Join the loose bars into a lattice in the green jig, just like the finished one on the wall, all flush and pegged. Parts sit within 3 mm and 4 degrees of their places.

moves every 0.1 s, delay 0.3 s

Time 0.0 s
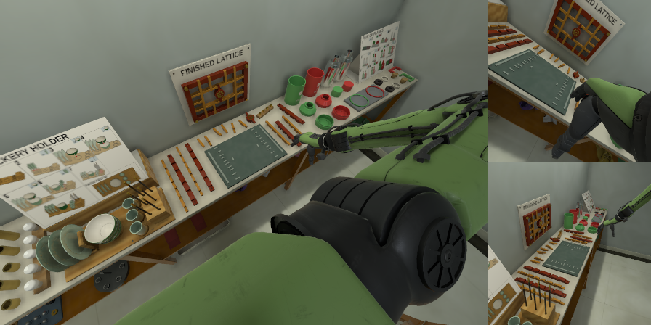C559 R561663363500600500446500584096t515488623i521606624m504606625r487607622e603558307 E468559

hold
R493496501
R482490503
R468482505501500500500
R457475506501500501500
R451469505502500501500
R449466503502500501500
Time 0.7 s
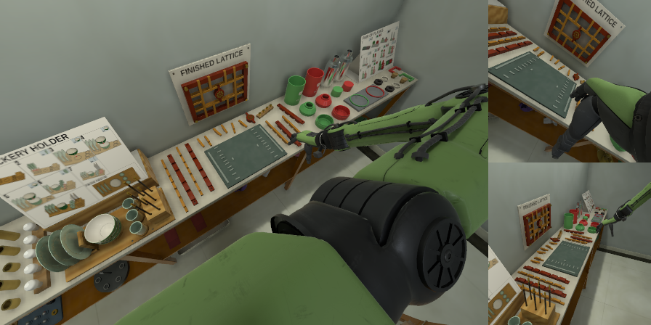C559 R556661363500600500446500584096t515488623i521606624m504606625r487607622e601556309 E468559

R451465501503500501500
R453463501503500502500
R461468500503500502500
R474478499502499501500
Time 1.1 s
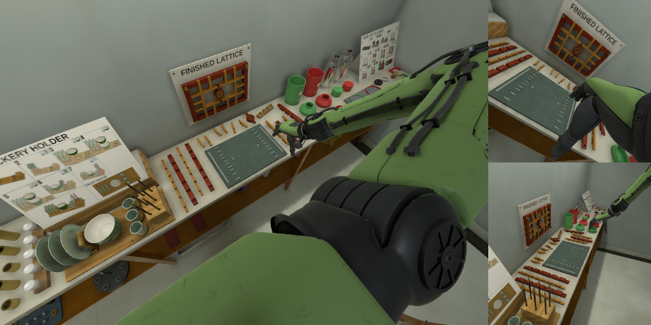C559 R536648365499600503446497584096t515488623i521606624m504606625r487607622e594546320 E468559

R486488499
R496495499501500501500
hold
hold
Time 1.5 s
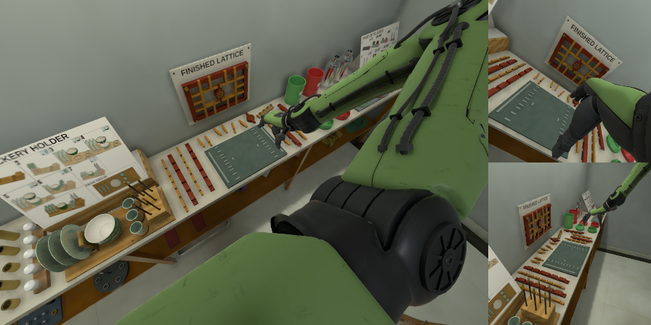C559 R522636365497600507446493584096t515488623i521606624m504606625r487607622e583534328 E468559

hold
B500500502
B501500507
B502500514
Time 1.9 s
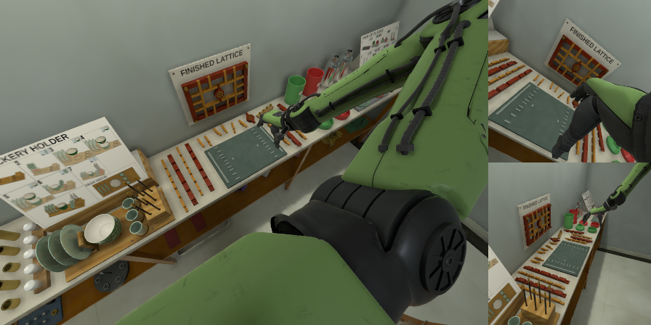C559 R521636365496600507446492584096t515488623i521606624m504606625r487607622e582533328 E468559

B503500522
R498500501 B504500528
B505500535
B505500542
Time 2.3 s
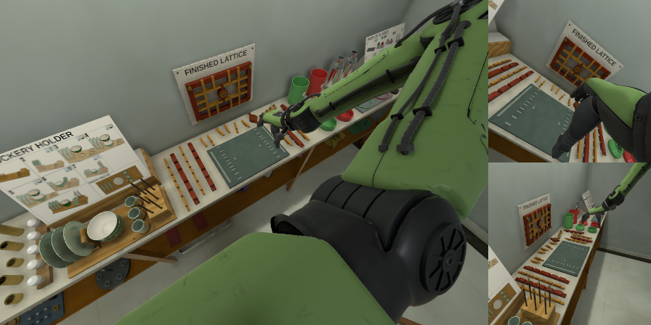C559 R521635365496600507446492584096t515488623i521606624m504606625r487607622e583533328 E468559

B506500548
B507500553
R499500500 B508500559
B508501565
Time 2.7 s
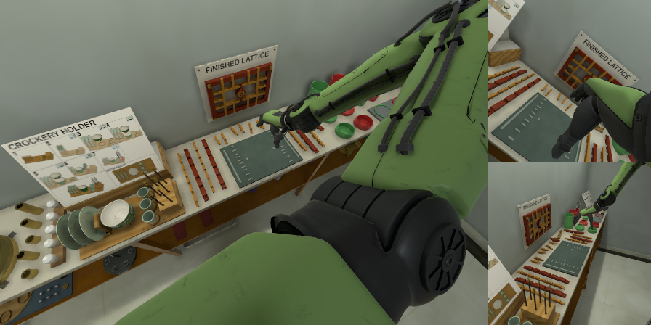C559 R521635365497600507446492584096t515488623i521606624m504606625r487607622e584533327 E468559

B509501569
B510501572
B511501576
B511501580
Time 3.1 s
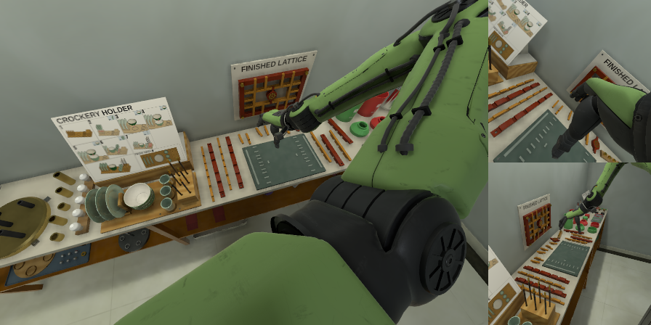C559 R521635365497600507446492584096t515488623i521606624m504606625r487607622e584533326 E468559

B511501583
R498500500 B511501585
R498499499500499500500 B511501586
B511501587
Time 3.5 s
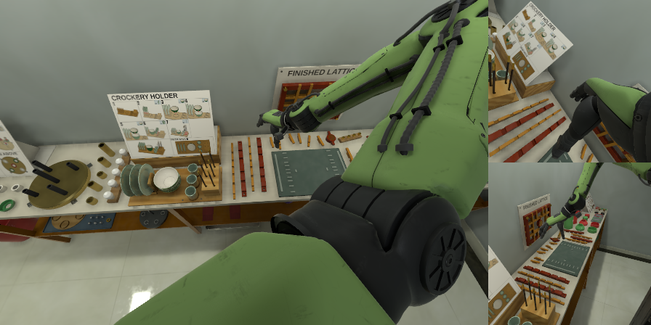C559 R521635365497600507446492584096t515488623i521606624m504606625r487607622e585533325 E468559

R500499499500500500500 B512501588
B512501587
B511501586
B511501585
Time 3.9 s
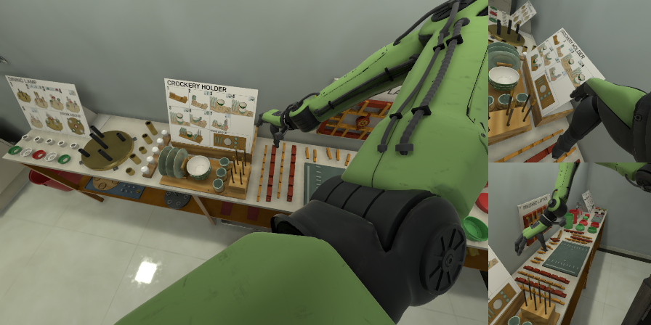C559 R521635365497600507446492584096t515488623i521606624m504606625r487607622e585532325 E468559

B511501582
B511501580
B510501577
B509501573
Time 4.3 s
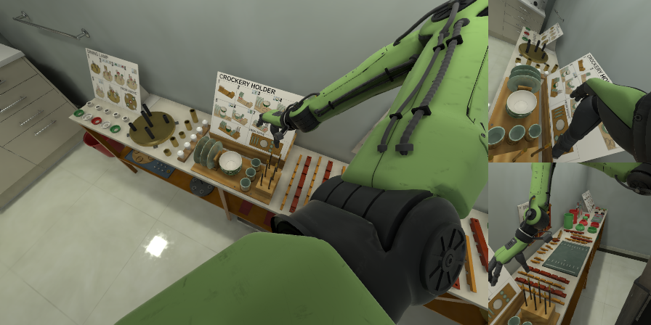C559 R521635365497600507446492584096t515488623i521606624m504606625r487607622e585532325 E468559

B509501569
B509501565
B508501560
R500500500 B507501554
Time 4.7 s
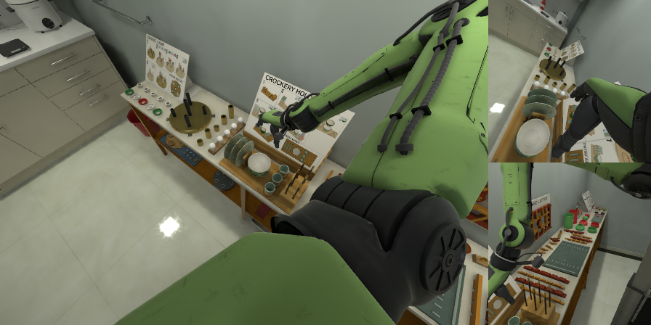C559 R521635365497600507446492584096t515488623i521606624m504606625r487607622e584532326 E468559

B506501548
B506501542
R501500499 B505501536
B504501529
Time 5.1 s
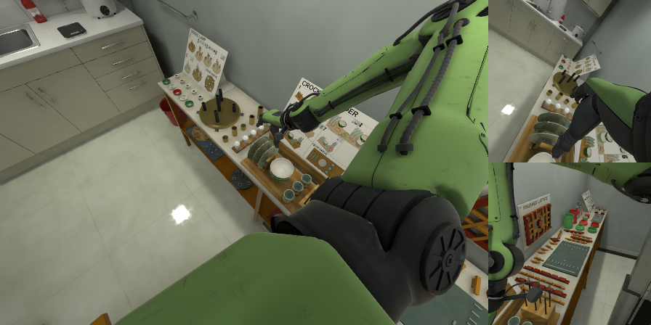C559 R521635365497600507446492584096t515488623i521606624m504606625r487607622e584532327 E468559

B502501522
B502501515
R501499499 B501501509
R501500500 B499501503
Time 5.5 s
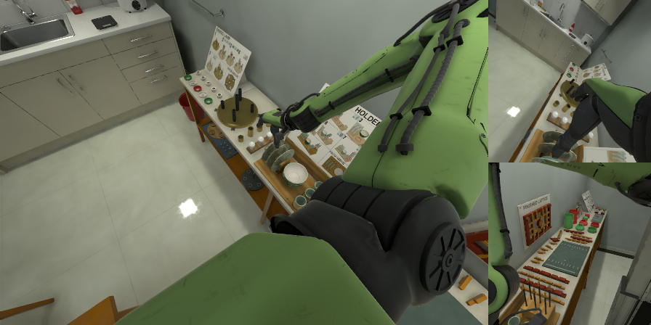C559 R521636365497600507446492584096t515488623i521606624m504606625r487607622e583533327 E468559

B493501500
B486501501
B478501503
B471500505
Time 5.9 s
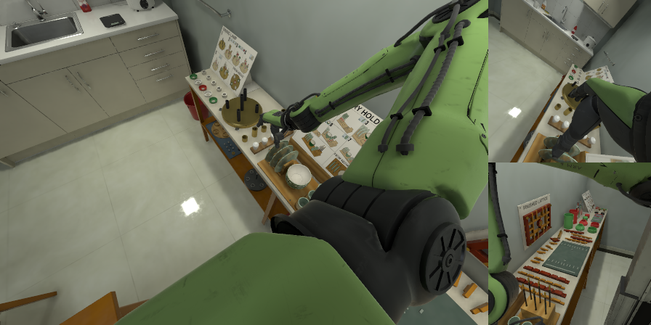C559 R522636365497600507446492584096t515488623i521606624m504606625r487607622e582533328 E468559

B464500506
B457500506
B451500506
B446499506
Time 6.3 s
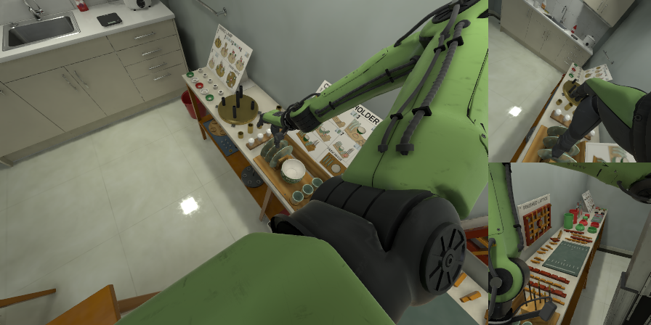C559 R521636365497600507446492584096t515488623i521606624m504606625r487607622e581533329 E468559

B440499506
B436499505
B433499504
B430499503
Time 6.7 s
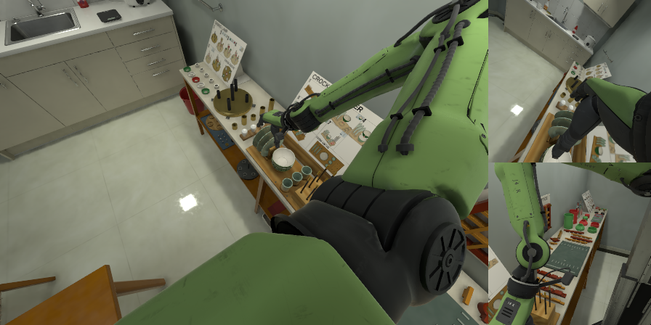C559 R521636365497600507446492584096t515488623i521606624m504606625r487607622e581533330 E468559

B427499503
B426499502
B426499502
B426499501
